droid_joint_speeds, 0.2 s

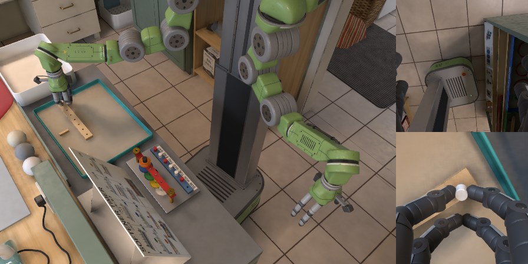R joints 35 10 56 32 139 121 -127, 493 -490 44, 0 0 -100, -64 -77 0, 9, tips 19 -13 147, 18 12 147, -18 6 146, -18 -6 146. L joints 65 -23 84 53 117 151 -145, 246 554 126, 0 0 -100, 96 -29 0, 126, tips 18 74 147, 18 -74 147, -18 -74 147, -18 74 147. Torso joints 785. Base. Camera 905 618 1135, -48 -42 -77, -68 73 2

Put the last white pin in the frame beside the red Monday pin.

[-0.14, -0.36, 0.57, 0.11, -0.31, 0.51, -0.07, 1.00, 0.000, 0.005, -0.003, 0.000, -0.007, -0.003, 0.000, -0.011, -0.005, 0.000, 0.005, -0.005, 0.00, 0.01, 0.00, 0.00, 0.00, 0.00, 0.00, 0.00, 0.000, 0.000, 0.000, 0.000, 0.000, 0.000, 0.000, 0.000, 0.000, 0.000, 0.000, 0.000, 0.000, 0.000, 0.000, 0.00]
